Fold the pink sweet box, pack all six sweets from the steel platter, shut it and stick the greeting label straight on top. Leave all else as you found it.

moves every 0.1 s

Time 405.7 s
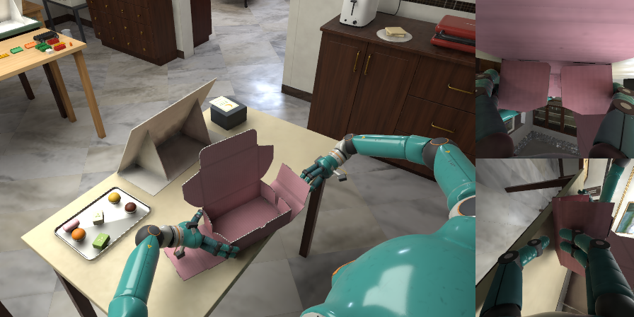C540 R556708466425542450465409477015t500483645i512515647m488515647e640653441 L486712423574547548446500584126t500591635i512411637m488411637e449671322

R470485479494500509500t500496500i500503500m500503500
R474486483496501506500t500491500i500510500m500510500
R479491486t500485500i500517500m500518500
R483490489501500500500t500484500i500521499m500520499
R486487491502500498500i500519499m500512500
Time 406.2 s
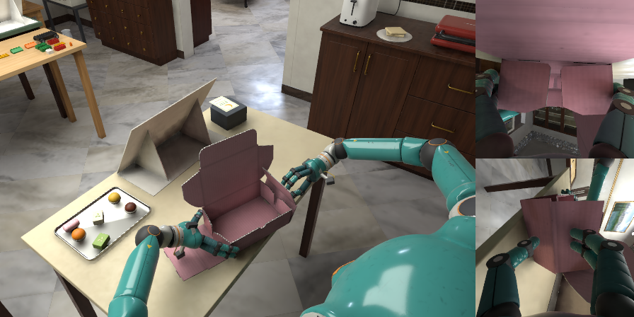C540 R542701456421534448472406481052t500465646i512534646m488535646e638653441 L486712423575546548446500584126t500591635i512411637m488411637e449671322

R487488491503500495500t500495500i500514499
R487490490505500493500i500507500 Lt500499501i500501500m500502501
R485493489507500490500i500498500 Lt500496503i500504501m500505502
R484495489508500488500i500497501m500499500 Lt500491506i500507504m500508504
R487498492509499486500i500495501e486471505 Lt500487507i500510505m500510505
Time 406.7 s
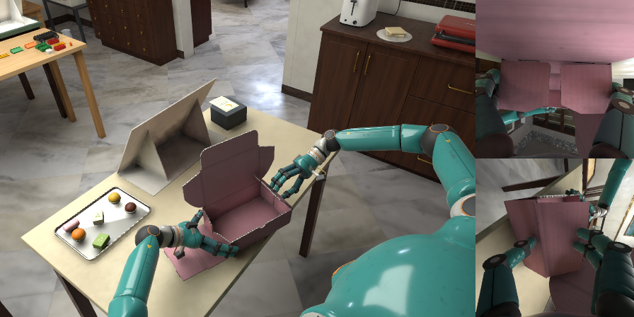C540 R534697451429553453456415471060t500461646i512541646m488537647e636643443 L486712423574546548446500584126t500588637i512416639m488413638e449671322

R492502495510499485500i500495501e485470504 Lm500509505
R495504497510500485500t500502500i500499500m500499500 Lt500490505i500509504m500509505
R495505496510500485500t500507499i500497499m500496499 Li500509504
R497504497507500490500t500506499 Li500510504
Rt500506500i500497500m500495500 Li500511505
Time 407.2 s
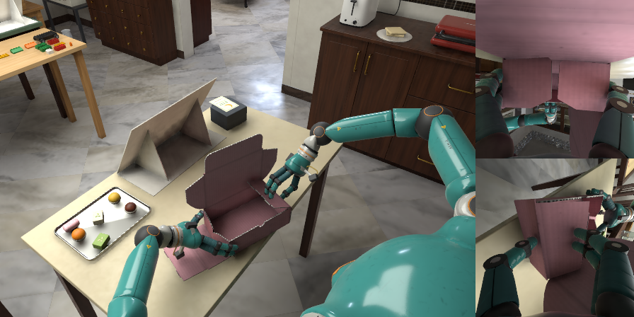C540 R532699450444574463438433460054t500464645i512536646m488534646e628629445 L486712423574546548446500584126t500584639i512419641m488418641e449671322

Rt500506499i500497500m500495500 Li500512505m500505502
R499501499i500497500m500495500 Li500513505
Rt500505499 Lt500493503i500514506m500504502
hold
R499501499500499500500t500504500m500498500
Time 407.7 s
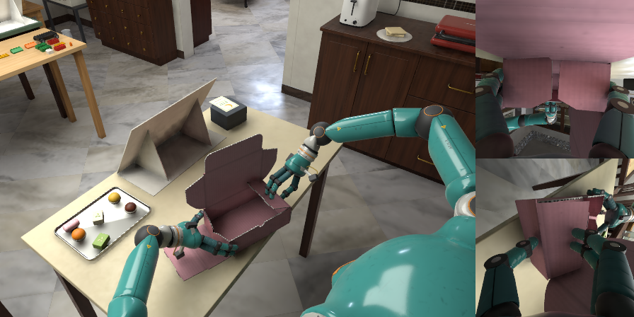C540 R532699450444574463438433459050t500466645i512533646m488531646e628629445 L486712423575546548446500584126t500584639i512420642m488418641e449671322

R497502498503499495500t500503500i500501500m500499500
R496503496507500489500t500501500m500501500
R495504496510500485500t500498500m500503500
R494505496510499484500t500499501i500500501m500503501
R495506496512500485500
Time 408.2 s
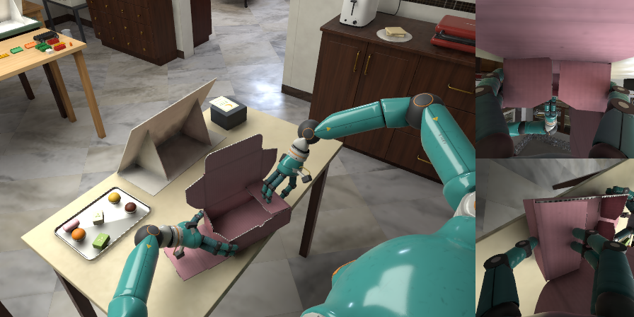C540 R531701449463589476425455451052t500464645i512534647m488533646e618620444 L486712423575546548446500584126t500584639i512420642m488419641e449671322

R497507496513500487500t500500501i500499501m500501501 Lt500493504i500514505m500502501
R498506497512500489500t500504500i500497500m500497500
R499506498510500492500t500506498i500496499m500495499
R499507499508500493500t500507498i500496499m500495499
R499508499508501493500t500508498i500495499m500495499
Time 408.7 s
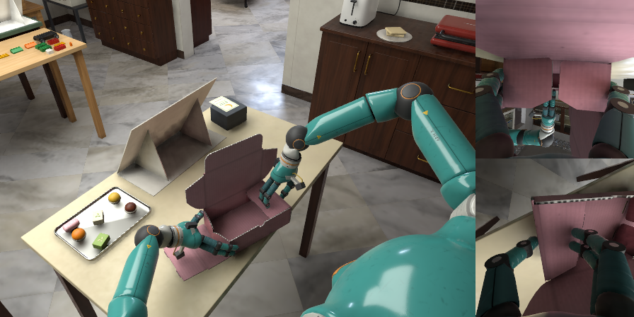C540 R530703449478597494419479445047t500467645i512533646m488530646e607610441 L486712423575547548446500584126t500585639i512421643m488418641e449671322

R500510498510501493500t500507499i500494499
R500513498513501492500t500508499i500494499m500495499
R502515500512501494500t500504500i500496500m500499500
R503515501509501499500 Li500514505m500501500
R505516502504500503500t500505500i500497501m500498501e495498498
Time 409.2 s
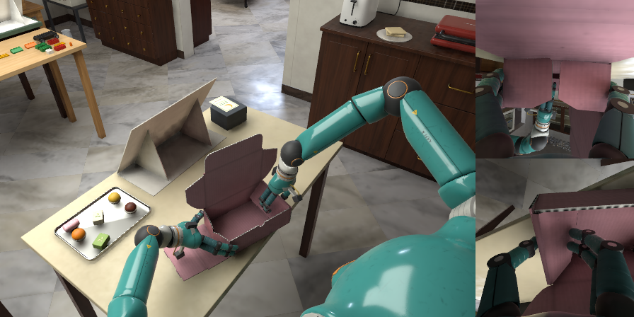C540 R531709449485598514417495444040t500471644i512529646m488527646e597605437 L486712423575546548446500584126t500585639i512421643m488418641e449671322

R506517502501499506500t500504500m500498500e503503502
R507513503i500496500m500497500
R508508504t500503500i500495500m500496500
R506503503500500500500t500503500
Rt500504499i500495499m500496499
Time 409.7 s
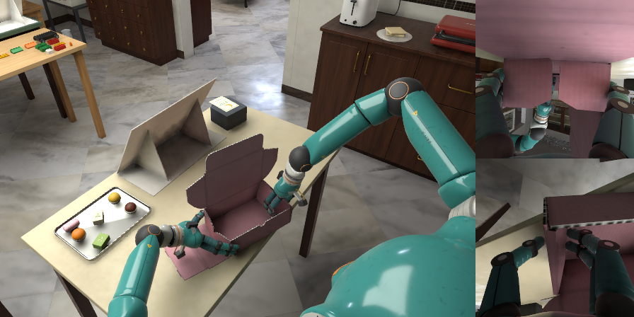C540 R534713451480597514418491444031t500477644i512525646m488524646e599606438 L486712423575546548446500584126t500585639i512421643m488418641e449671322

R499500500t500505499i500494499m500495499 L500500500
R499500500t500505499i500493499m500494499
Rt500505499i500493499m500494499
Rt500505499i500493499m500494499
Rt500506499i500493499m500493499
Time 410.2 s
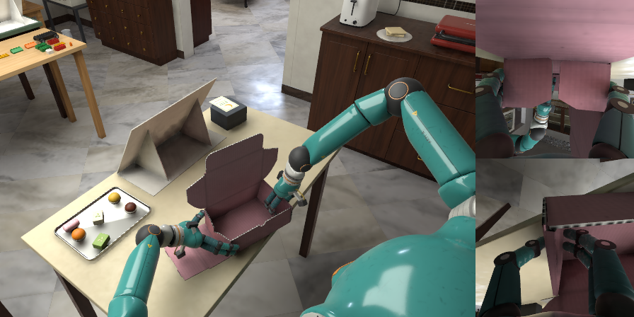C540 R534713451481597514418492444021t500482643i512520646m488519645e599606438 L486712423575547548446500584126t500585639i512421643m488418641e449671322

Rt500507498i500493498m500493498
Rt500508498i500493498m500493498
Rt500509497i500493498m500493498
Rt500510497m500493498
Rt500510497i500494499m500493499
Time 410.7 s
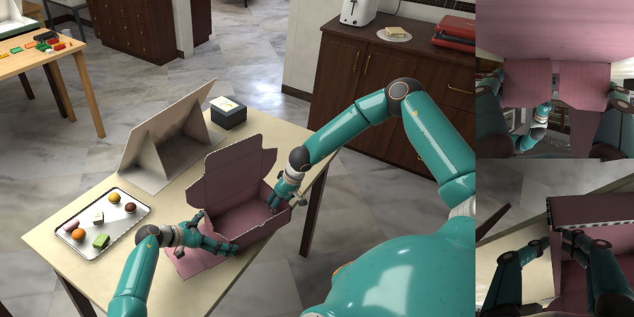C540 R534713451481597514418492444010t500486643i512514645m488513644e599606438 L486712423575547548446500584126t500585639i512421643m488418641e449671322

R500500499t500507498i500497499m500495499
R500500499500499501500t500504499i500499500m500498500
R499500499t500501500i500502501m500501500
Rt500499501i500503502m500502501
Rt500498501i500503501m500502501
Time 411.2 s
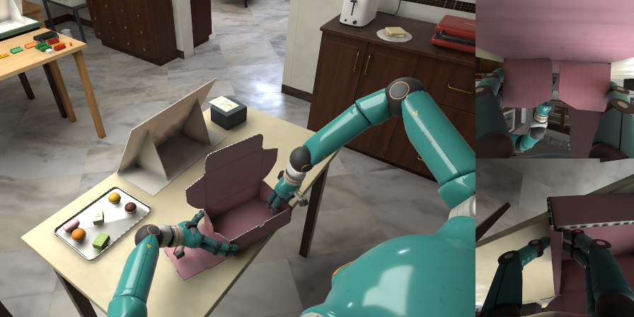C540 R534713451480597514418491443012t500485644i512515646m488514646e599606438 L486712423575547548446500584126t500585639i512421643m488418641e449671322

Ri500502501
Rt500499500i500502500m500501500
hold
hold
Rt500500501
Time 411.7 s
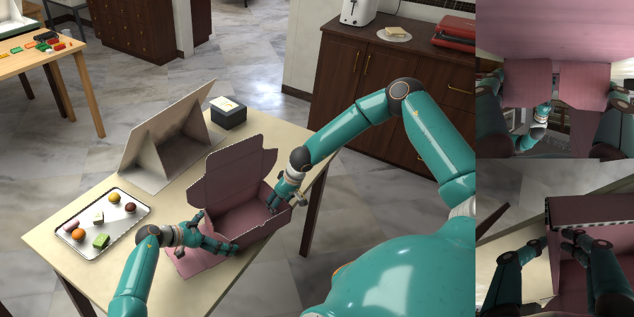C540 R534713451480597514418491443017t500483645i512517646m488516646e599606438 L486712423575547548446500584126t500585639i512421643m488418641e449671322

hold
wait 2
R500501500t500502499 Lt500494504i500512505m500501501
Rt500511495i500493498m500493498 Lt500497501i500505502
Rt500522489i500484494m500484494 Lt500500499i500499500m500499500
Rt500527485i500480492m500480491 Lt500502498i500498498m500498498
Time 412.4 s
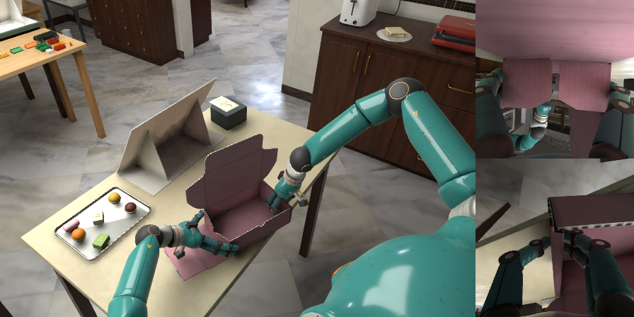C540 R535714451480597514418492443005t500489643i512511644m488510644e599606438 L486712423575547548446500584126t500586638i512419642m488417640e449671322

Lt500503498i500497498m500497497
R499499499t500523487i500485494m500483492 Lt500504497i500497497m500496497
Rt500523487i500484494m500482492 Lt500512491i500485491m500486493
Ri500483493 Lt500516487i500482489m500484491
Rt500524486i500482492m500480491 Lt500511491i500484491
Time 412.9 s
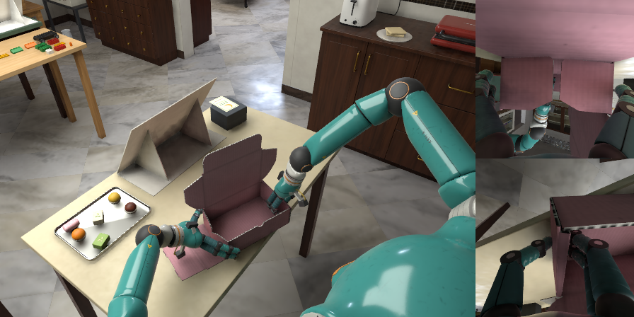C540 R534713451480597514418491443003t500490642i512511645m488510645e599606438 L486712423575546548446500584126t500600627i512403632m488402632e449671322

Li500492495
Lt500501499i500497498m500497498
hold
Lm500499499
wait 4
L500500499
hold
hold
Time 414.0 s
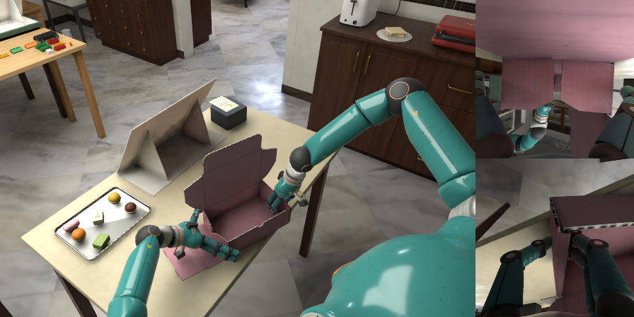C540 R534713451480597514418491443003t500490642i512510645m488510645e599606438 L486712423574546548446500584126t500602626i512398629m488398629e449671322

R500502500
R500504500t500520489i500485494m500483492
R500505500t500517491i500488495m500485494
R500505500t500515493i500490497m500488495
R500507500t500513494i500492497m500489496 L500500500
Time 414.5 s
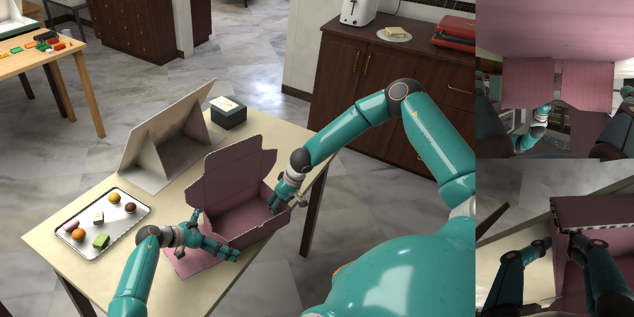C540 R534714451480597514418491443003t500490643i512511645m488510645e599606438 L486712423574546548446500584126t500602626i512398629m488398629e449671322

R500509500t500512495i500493498m500490497
R500510500t500511495m500491497
Rt500510496i500492497
R500510500
Rm500491497
Rt500509497m500492497
Ri500493498
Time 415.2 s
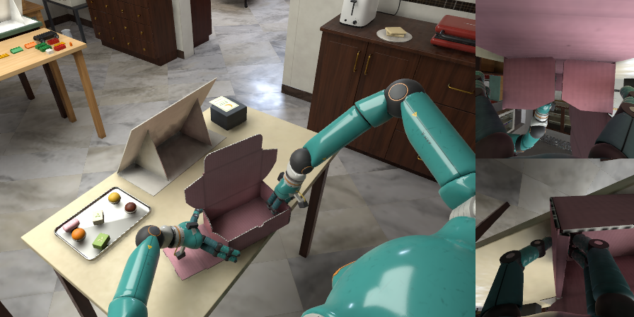C540 R534715451480597514418491443004t500490642i512511644m488510645e599607439 L486712423574546548446500584126t500602626i512398629m488398629e449671322

L497500499t500496504i500505503m500505503
L488499488t500497502i500502501m500503502
L480497475t500490507i500507505m500507506
R500509499 L489494466t500494505i500506503m500507504
L504489465499500500500i500505502m500505502
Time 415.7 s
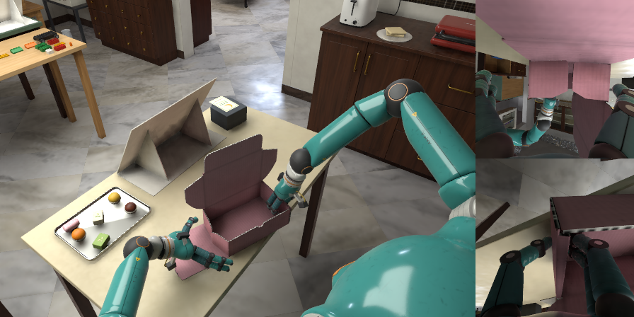C540 R534715451480597514418491443004t500490642i512511645m488510645e599607439 L482710411574547548446500584126t500594632i512406634m488407635e446669312

L514479482496500506500t500499502i500504501m500502500
L518469501492500512500t500497503i500505503m500503502
L519464510490500514500t500496503i500506504m500505503
L518465510490500514500t500495504
L517467511489498512500t500496504i500503503m500505504
